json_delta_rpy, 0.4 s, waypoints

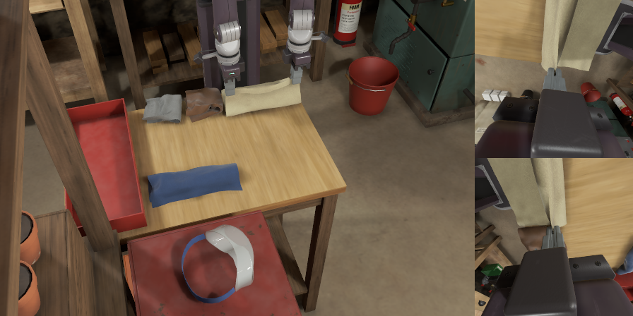R 403 -123 884, -3 0 -100, 100 0 -3, 2. L 404 93 884, -3 0 -100, -100 0 3, 2. Base. Camera 1576 -361 1874, -66 14 -74, 24 97 -3

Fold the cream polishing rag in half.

{"right": {"position": {"x": -22.6, "y": 0.3, "z": -21.8}, "rotation": {"roll": 0.0, "pitch": -0.1, "yaw": 0.4}, "grip": 0.02}, "left": {"position": {"x": -22.5, "y": 0.8, "z": -21.9}, "grip": 0.01}, "base": {"forward": 0.1, "left": 0.0, "turn_left": 0.0}}
